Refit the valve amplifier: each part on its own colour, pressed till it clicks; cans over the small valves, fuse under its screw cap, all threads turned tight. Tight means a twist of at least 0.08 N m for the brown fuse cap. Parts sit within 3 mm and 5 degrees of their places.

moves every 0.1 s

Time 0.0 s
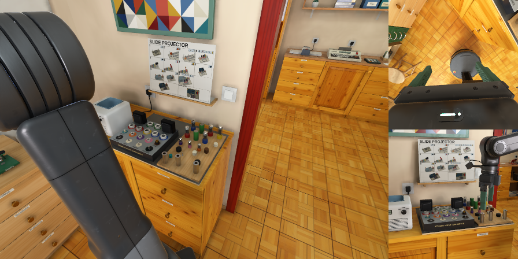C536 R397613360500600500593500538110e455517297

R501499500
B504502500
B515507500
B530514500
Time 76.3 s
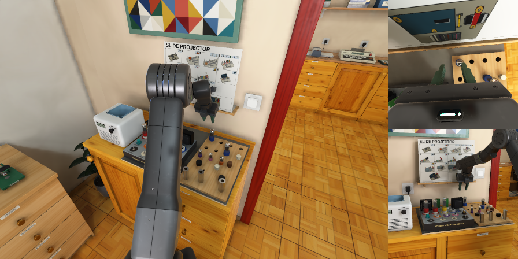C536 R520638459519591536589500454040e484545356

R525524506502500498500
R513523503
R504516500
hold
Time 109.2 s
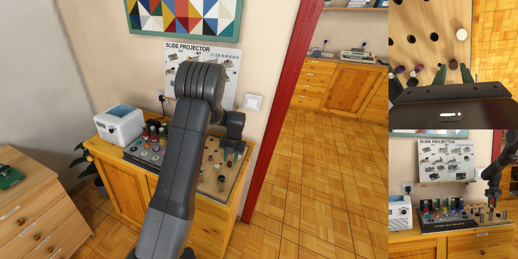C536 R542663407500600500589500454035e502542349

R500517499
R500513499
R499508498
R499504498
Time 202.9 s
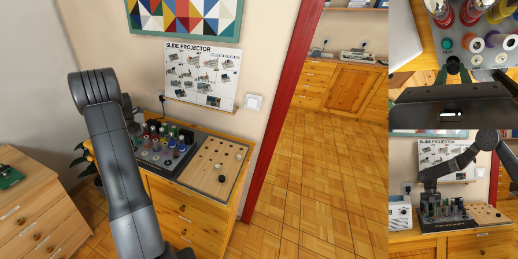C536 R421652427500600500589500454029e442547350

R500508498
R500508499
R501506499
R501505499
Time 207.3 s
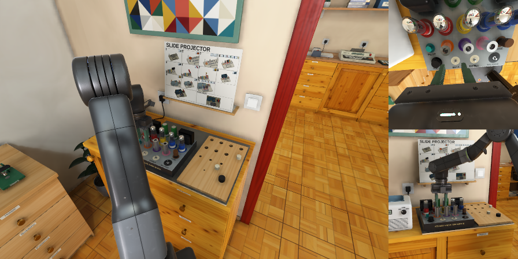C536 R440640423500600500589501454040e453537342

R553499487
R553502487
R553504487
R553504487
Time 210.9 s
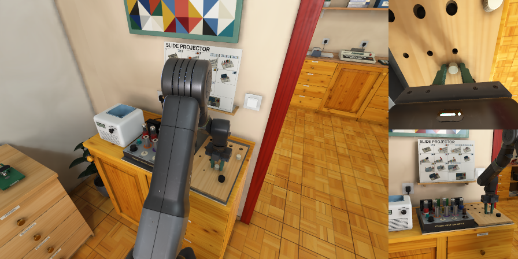C536 R526669402500600500589500454034e495541349

hold
hold
hold
R500499499500500500466
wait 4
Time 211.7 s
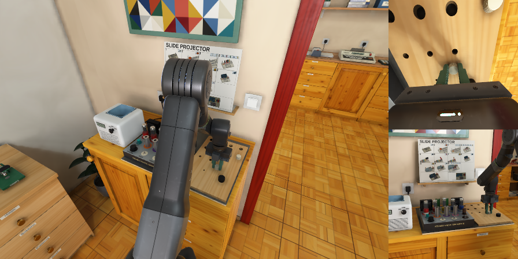C536 R526669403500600500589500454022e495541350

hold
R498494499
R497485499
R491476500
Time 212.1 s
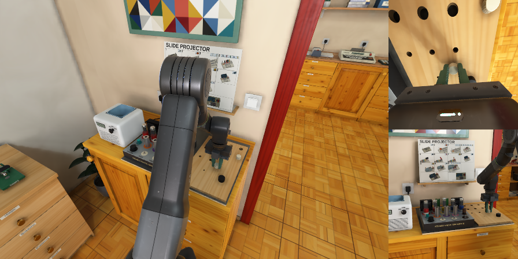C536 R525665403500600500589500454022e494540348

R482470502
R471469504
R461470506
R454474507
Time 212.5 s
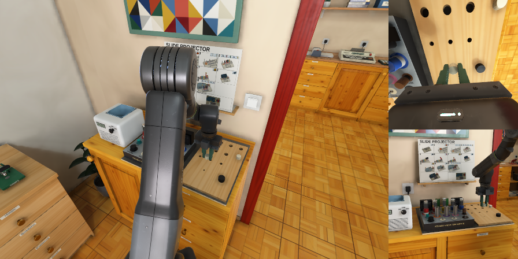C536 R514654405500600500589500454022e486533341

R450479508
R449483508
R449485508
R448486508
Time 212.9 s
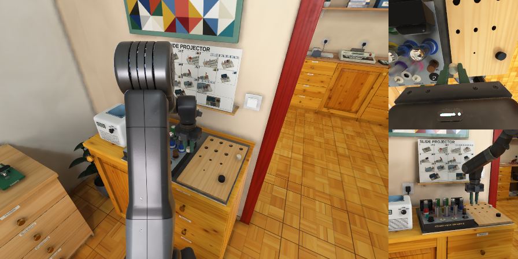C536 R490645409500600500589500454022e476530337

R448486508
R448486508
R449486508
R449487509
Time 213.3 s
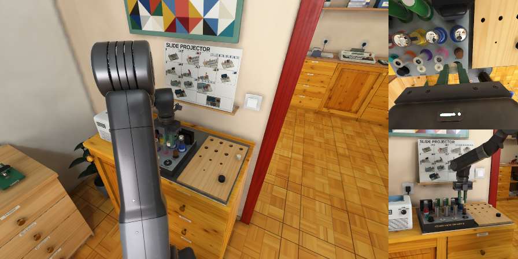C536 R467639413500600500589500454022e467530336

R448489508
R448495508
R448502508
R454513507
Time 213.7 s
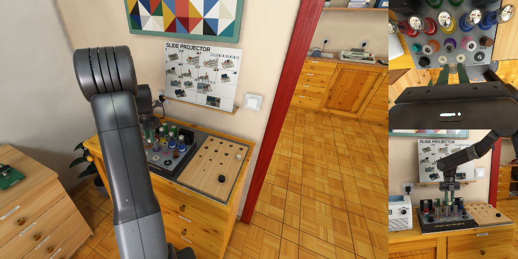C536 R444639417500600500589500454022e457533338

R465525506
R479530504
R491528501
R498519499
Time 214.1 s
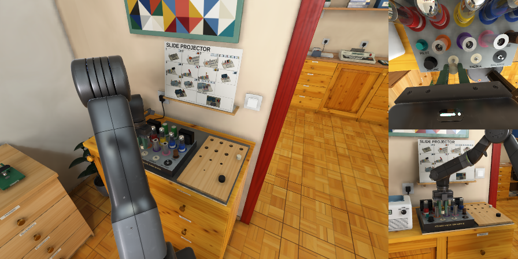C536 R437651419500600500589500454022e450539344

hold
hold
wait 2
R500500499
hold
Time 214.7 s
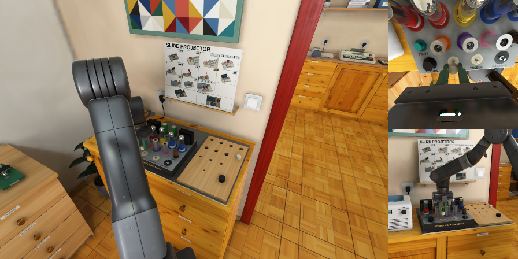C536 R437652419500600500589500454022e450539345

R500504499
R501508500
R501509500
R500507499
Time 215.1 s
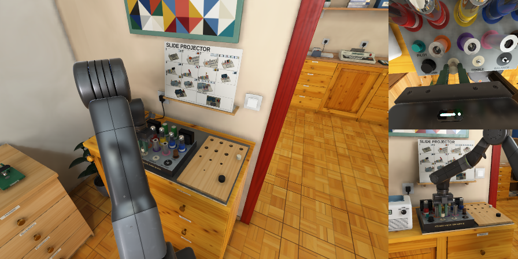C536 R437654419500600500589500454022e449541346

R500506498
R500505499
R500503499
hold
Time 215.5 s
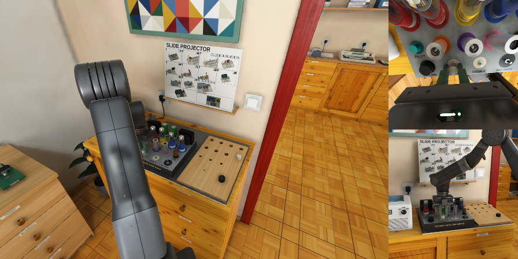C536 R436657419500600500589500454022e449542347

hold
hold
R500502499
R500506499
R500508499
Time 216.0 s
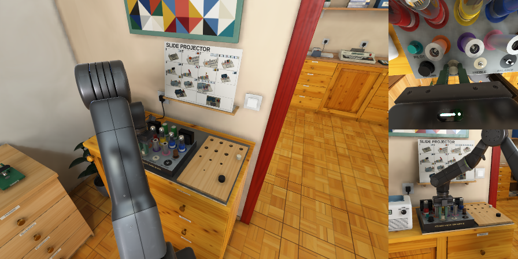C536 R436659419500600500589500454022e449542348

R500508499
R500510499
R500513499
R500514499
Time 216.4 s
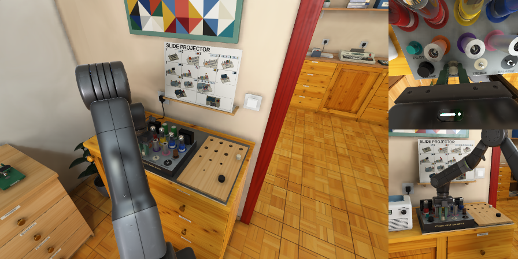C536 R436659420500600500589500454022e448543349

hold
hold
R500506499
R500500499
R500499499
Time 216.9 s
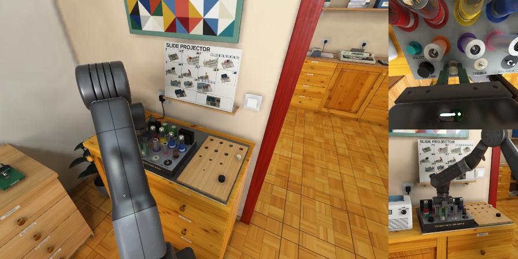C536 R437659419500600500589500454022e449542348

hold
hold
R500499499500500500513
hold
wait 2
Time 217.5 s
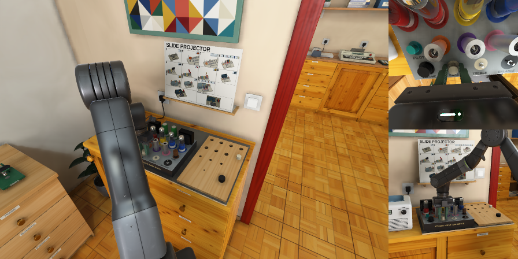C536 R437659419500600500589500454035e449542348

hold
hold
R501493499
R502481499
R508470499
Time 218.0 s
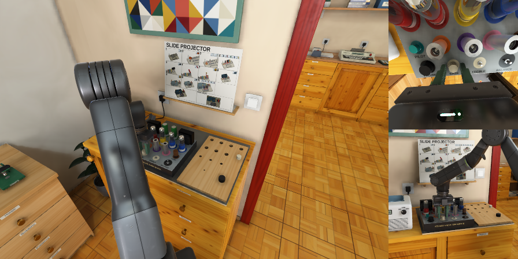C536 R437656419500600500589500454035e450541346

R516462499
R526461499
R536467499
R545476500
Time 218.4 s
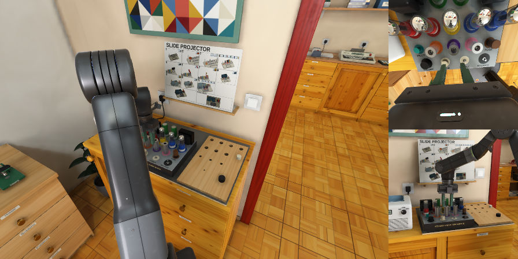C536 R445642419500600500589500454035e457534340

R550484500
R552491500
R553497499
R553499499
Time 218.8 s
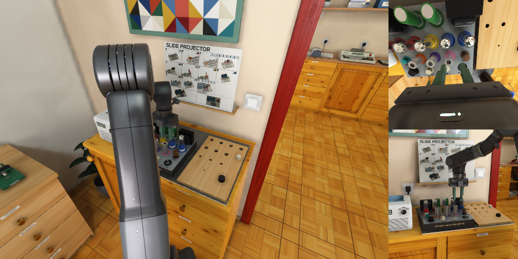C536 R470636419499600500589501454035e467531339

R553500499
R553500499
R552500499
R552500499
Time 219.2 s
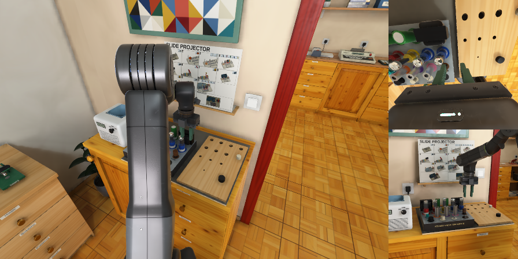C536 R493636419499600500589501454035e477532340

R552501499
R553501499
R553500499
R552500500
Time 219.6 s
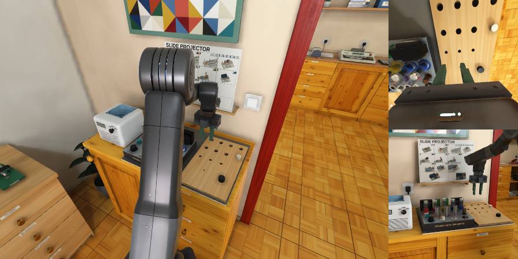C536 R513636419499600500589501454035e487534343

R552502499
R551505499
R551509499
R548516499
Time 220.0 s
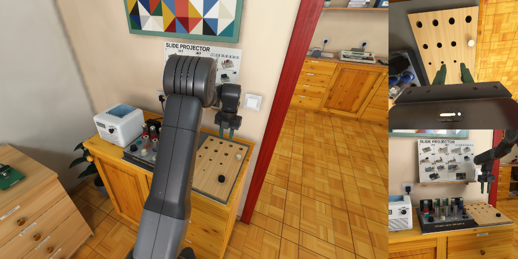C536 R539639420499600500589501454035e498540347

R543525499
R534533499
R524537499
R513535499
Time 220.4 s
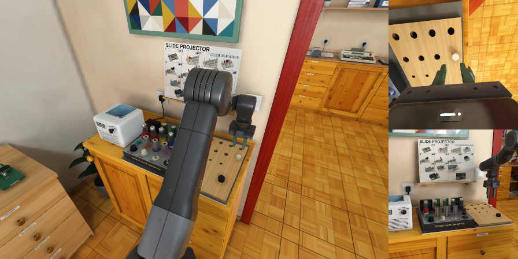C536 R554653419499600500589500454035e508549353

R505529499
R501519499
hold
hold
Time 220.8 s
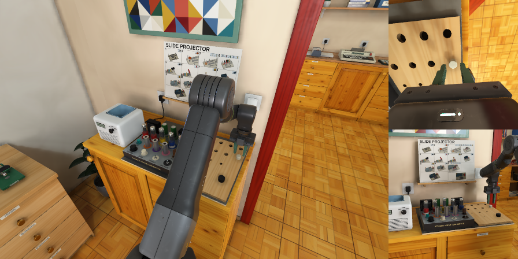C536 R556662420500600500589500454035e510553356

hold
hold
R499509498
R499518498
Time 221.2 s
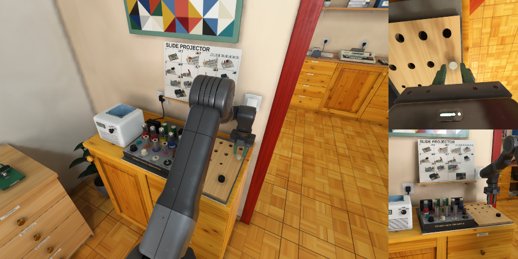C536 R556663420500600500589500454035e510553357

R500518499
R500511499
R499505499
R499501499
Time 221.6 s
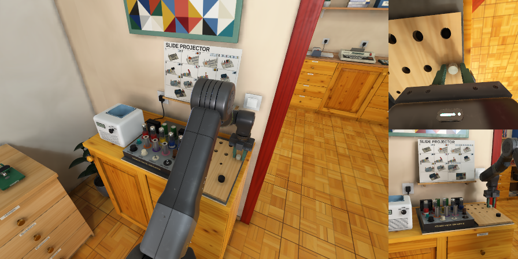C536 R555669420500600500589500454035e511556359

hold
hold
R500499499500500500466
hold
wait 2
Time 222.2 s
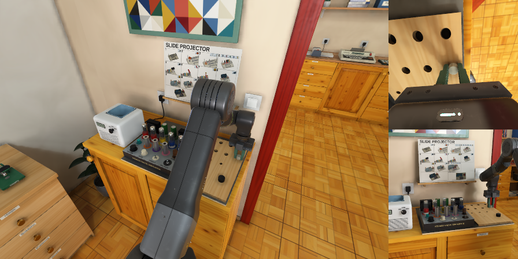C536 R556669420500600500589500454022e511556359

hold
hold
R498494499
R496485498
R489477497
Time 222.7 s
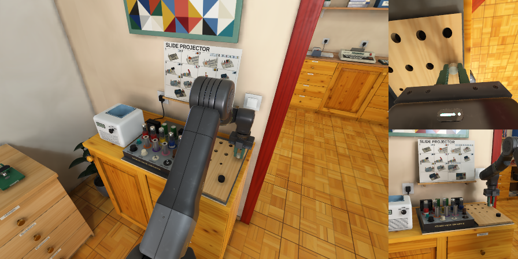C536 R554665419500600500589500454022e510555358

R479473497
R467472497
R458474496
R452478494
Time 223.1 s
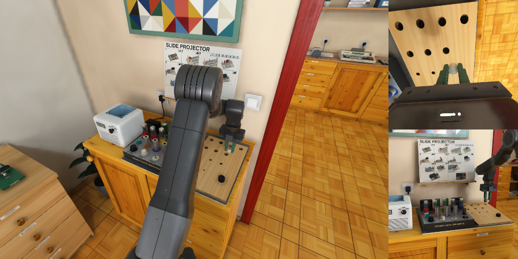C536 R542655418500600500589500454022e501545352

R450482494
R449485495
R448487495500500500500
R448487494
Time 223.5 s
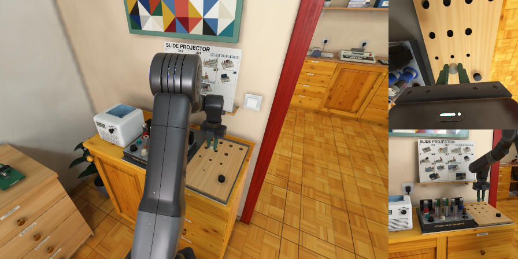C536 R517648416500600500589500454022e489538347

R448488494
R448488494
R448488495
R448487494
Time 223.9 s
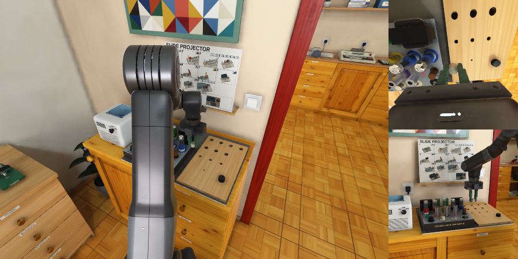C536 R495643415501600500589499454022e478532341

R448487494
R448489494
R448491494
R448495495
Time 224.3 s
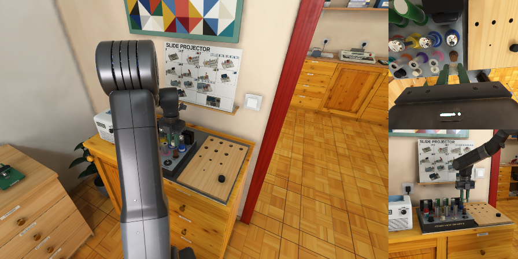C536 R472639413501600500589499454022e469529336

R448500495
R453510495
R463522495
R476528497
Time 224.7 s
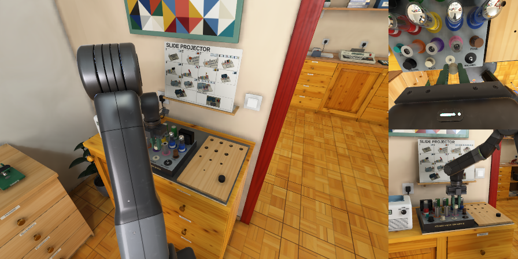C536 R454646411501600500589499454022e460531336

R489526498
R497518499
R500508499
hold
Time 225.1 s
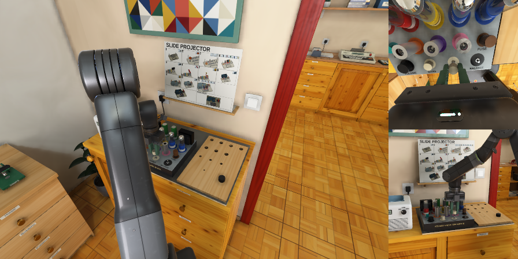C536 R452652411500600500589500454022e457534340

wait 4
R501499499
hold
hold
hold
R500504499
R500508499
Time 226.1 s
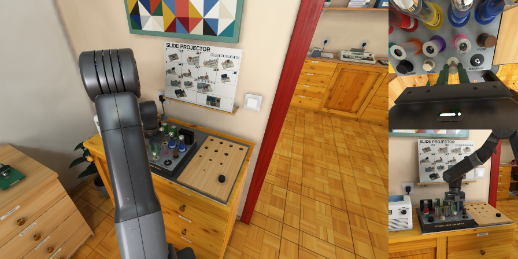C536 R452654411500600500589500454022e457534341

R500509499
R500507499
R500505499
R500505499
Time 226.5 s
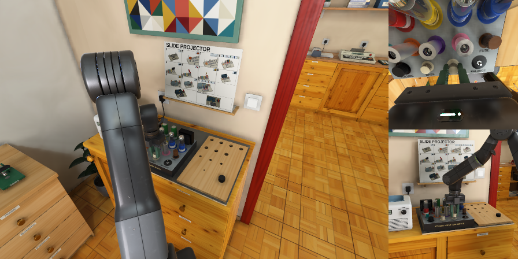C536 R452657411500600500589500454022e457536342

hold
hold
hold
R500503499
R500506499
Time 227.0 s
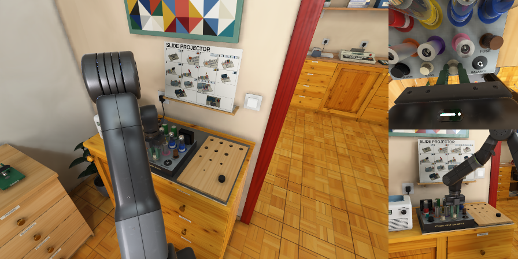C536 R452658411500600500589500454022e457536343

R500507499
R501506499
R501509499
R501511499
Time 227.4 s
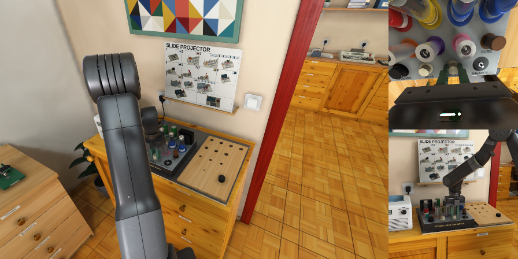C536 R452659412500600500589500454022e456537345

R500512499
hold
hold
R501505499
R501500499
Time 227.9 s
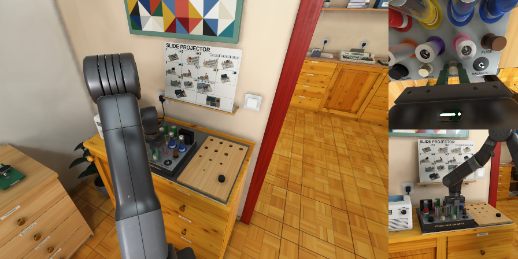C536 R452659412500600500589500454022e456537345

R501499499
hold
hold
R501499499501500500519
hold
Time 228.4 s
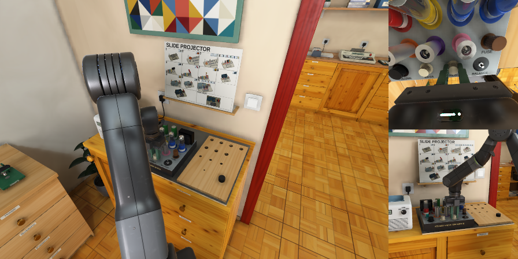C536 R452659411500600500589500454022e457537344

hold
hold
hold
R500499499500500500500
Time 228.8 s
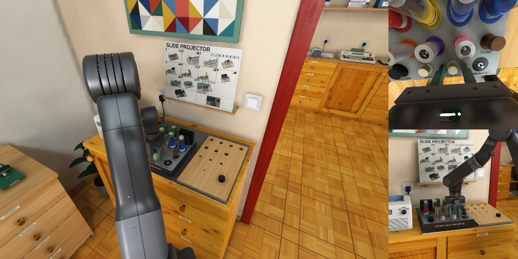C536 R452659411500600500589500454041e457537344

R501493499
R504482498
R514473494
R528472489
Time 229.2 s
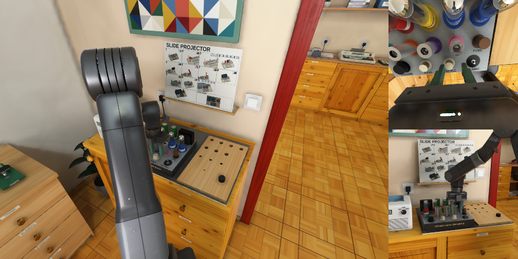C536 R457651409500600500589500454041e459533340

R541478486
R548488483
R551496482
R552501482
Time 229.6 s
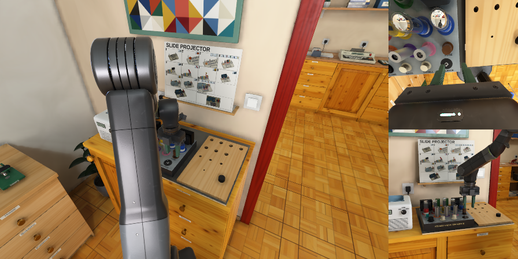C536 R477647403499600500589500454041e469528333

R553504482
R553505481
R552506481
R551507482
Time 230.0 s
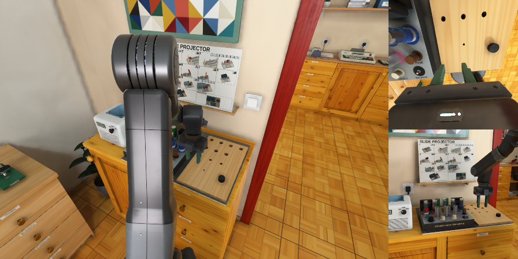C536 R500649395499600500589501454041e479527331

R551508482
R551509482
R549512483
R544515484
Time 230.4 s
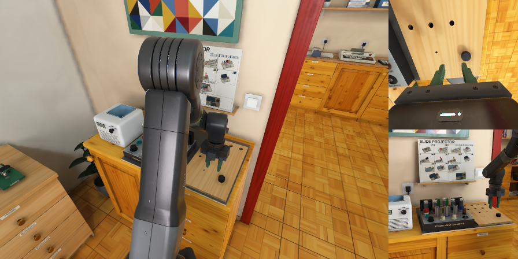C536 R522654388499600500589501454041e489528332

R533518488
R519520493
R508516497
R502507498
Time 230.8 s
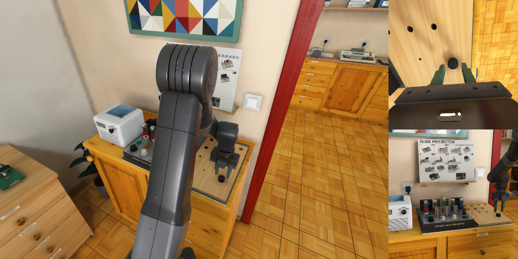C536 R530662385500600500589500454041e495532336

hold
hold
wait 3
R498499499
hold
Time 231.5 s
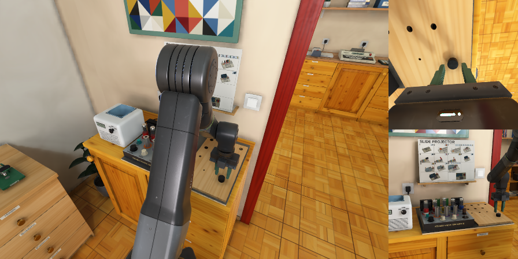C536 R529662385500600500589500454041e495532337

hold
hold
R500509499
R500518499
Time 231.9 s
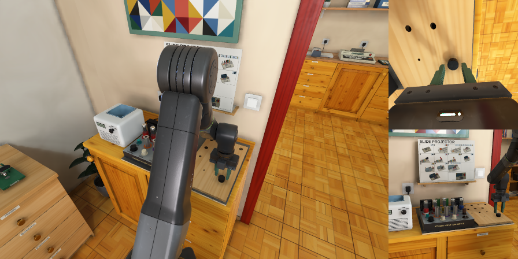C536 R530664385500600500589500454041e496532338

R499518500
R499512499
R499506499
hold
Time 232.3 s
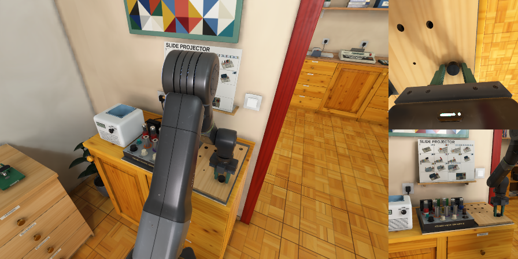C536 R529669385500600500589500454041e497535342

hold
hold
R500499499500500500460
hold
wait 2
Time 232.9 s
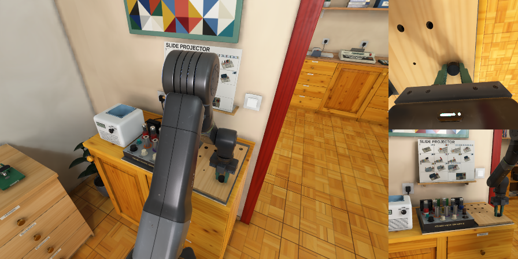C536 R529669385500600500589500454029e497535342

hold
hold
R497495499
R494487500
R487480503
